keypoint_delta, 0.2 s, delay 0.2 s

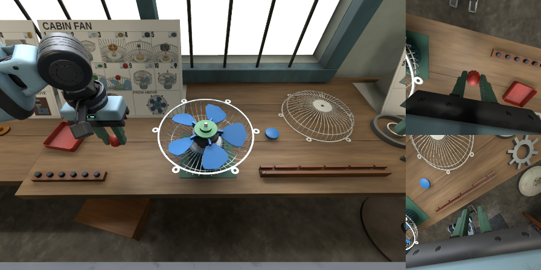R 393 264 218, 0 100 -1, 94 0 -33, 21. L -221 369 275, 0 100 0, -100 0 -1, 29. Base. Head 0 52. Camera 1260, 0 79 62, 100 0 0

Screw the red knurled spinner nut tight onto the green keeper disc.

R500500500 L597447512532499489468499510 B500500500
